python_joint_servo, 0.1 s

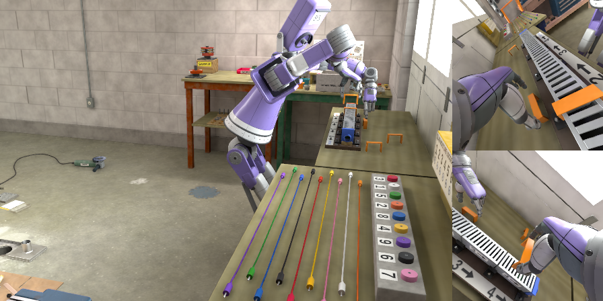R joints 148 16 -99 129 79 -79 106, 367 55 1107, 0 0 -100, 99 17 0, 40, tips 15 10 124, 16 85 126, 6 45 63, -10 43 56. L joints 120 72 -108 90 129 -67 -80, 449 320 961, 0 0 -100, -7 100 0, 56, tips 15 1 124, 15 -95 126, 6 -44 74, -10 -41 66. Torso joints 450. Base. Camera 400 -2085 1499, -28 91 -31, 96 29 0
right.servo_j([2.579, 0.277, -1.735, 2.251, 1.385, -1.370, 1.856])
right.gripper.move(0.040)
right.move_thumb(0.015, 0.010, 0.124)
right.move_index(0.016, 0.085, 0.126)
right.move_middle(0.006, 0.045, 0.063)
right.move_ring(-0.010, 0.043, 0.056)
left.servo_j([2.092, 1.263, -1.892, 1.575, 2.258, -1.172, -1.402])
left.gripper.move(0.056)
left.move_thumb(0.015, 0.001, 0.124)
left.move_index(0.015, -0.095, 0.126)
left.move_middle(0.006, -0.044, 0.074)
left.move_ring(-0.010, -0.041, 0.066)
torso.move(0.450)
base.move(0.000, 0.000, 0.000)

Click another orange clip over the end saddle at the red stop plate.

right.servo_j([2.505, 0.114, -1.819, 2.178, 1.311, -1.421, 2.082])
right.gripper.move(0.025)
right.move_thumb(0.018, 0.045, 0.117)
right.move_index(0.019, 0.049, 0.118)
left.servo_j([2.097, 1.267, -1.891, 1.579, 2.255, -1.172, -1.397])
left.move_index(0.015, -0.095, 0.125)
